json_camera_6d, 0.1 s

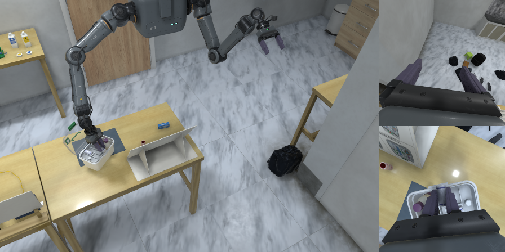R -530 131 1906, 28 75 60, -45 66 -60, 22. L 454 -411 1689, 40 91 -13, -87 34 -35, 94. Base. Camera 2465, 3 -67 -74
{"right": {"position": [-0.530, 0.131, 1.906], "rotation": [0.847, 0.104, -0.521, -0.451, 0.657, -0.604], "gripper": 0.022}, "left": {"position": [0.454, -0.411, 1.689], "rotation": [0.271, -0.253, -0.929, -0.874, 0.341, -0.347], "gripper": 0.094}, "base": [0.000, 0.000, 0.000]}

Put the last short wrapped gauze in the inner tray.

{"right": {"position": [-0.558, 0.149, 1.894], "rotation": [0.865, 0.077, -0.496, -0.412, 0.672, -0.616], "gripper": 0.017}, "left": {"position": [0.455, -0.412, 1.690], "rotation": [0.271, -0.253, -0.929, -0.874, 0.340, -0.347], "gripper": 0.094}, "base": [0.000, 0.000, 0.000]}
